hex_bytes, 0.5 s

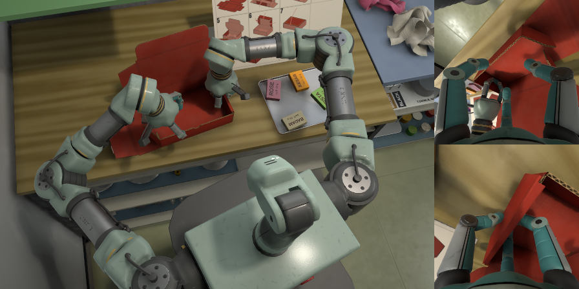R 56 1090 638, 4 100 1, -94 5 -33, 4, tips 0 -13 142, 6 7 141, -5 7 141. L -84 999 511, 24 95 21, -96 26 -6, 70, tips 0 43 146, 37 -21 147, -37 -21 146. Base. Camera 1116, 4 91 40, 100 -4 0

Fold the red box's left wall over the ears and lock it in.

7E65F981C80F7F97EAE9D8008008008008008008008008007D27CE85A70497063B820800800800800800800800800800800800800
